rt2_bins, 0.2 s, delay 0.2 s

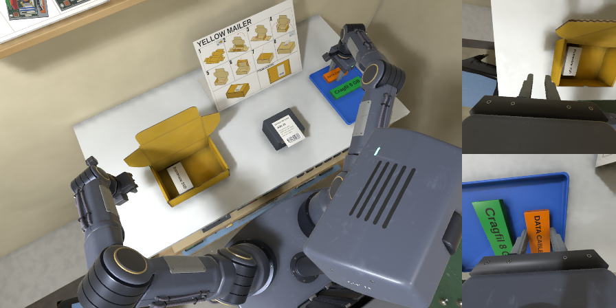R 526 -593 19, 0 0 -100, 100 -4 0, 43. L 441 352 172, 13 -14 -98, -3 -99 14, 24. Base. Camera 30 188 1078, 36 -18 -92, -52 -86 -3

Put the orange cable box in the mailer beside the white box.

0 128 129 148 127 128 127 179 128 128 128 128 128 128 199 128 128 128
